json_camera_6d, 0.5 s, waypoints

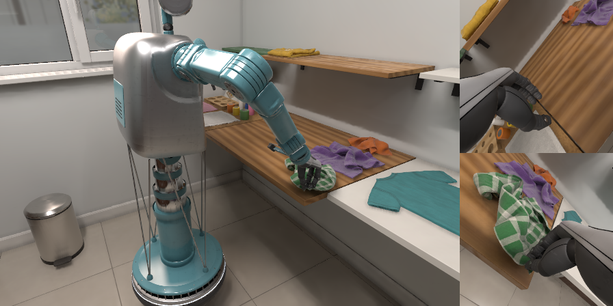R 265 113 989, 2 91 41, 87 -22 45, 0, tips 16 37 125, 22 50 126, 5 49 125. L -56 -341 1498, -1 92 40, -97 9 -24, 35, tips 15 -22 125, 21 -72 125, 4 -72 126. Base. Camera 1328, -2 -91 -41
{"right": {"position": [0.265, 0.113, 0.989], "rotation": [-0.498, -0.346, 0.795, 0.867, -0.221, 0.446], "gripper": 0.000, "thumb": [0.016, 0.037, 0.125], "index": [0.022, 0.050, 0.126], "middle": [0.005, 0.049, 0.125]}, "left": {"position": [-0.056, -0.341, 1.498], "rotation": [0.254, 0.384, -0.888, -0.967, 0.094, -0.237], "gripper": 0.035, "thumb": [0.015, -0.022, 0.125], "index": [0.021, -0.072, 0.125], "middle": [0.004, -0.072, 0.126]}, "base": [0.000, 0.000, 0.000]}

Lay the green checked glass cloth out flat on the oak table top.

{"right": {"position": [0.257, -0.086, 1.002], "rotation": [-0.589, -0.324, 0.740, 0.805, -0.320, 0.500], "gripper": 0.000, "thumb": [0.021, 0.076, 0.104], "index": [0.017, 0.023, 0.111], "middle": [0.005, 0.037, 0.118]}, "left": {"position": [-0.056, -0.340, 1.498], "rotation": [0.254, 0.384, -0.888, -0.967, 0.094, -0.237], "gripper": 0.035, "thumb": [0.015, -0.021, 0.125], "index": [0.021, -0.071, 0.125], "middle": [0.004, -0.072, 0.125]}, "base": [0.000, 0.000, 0.000]}
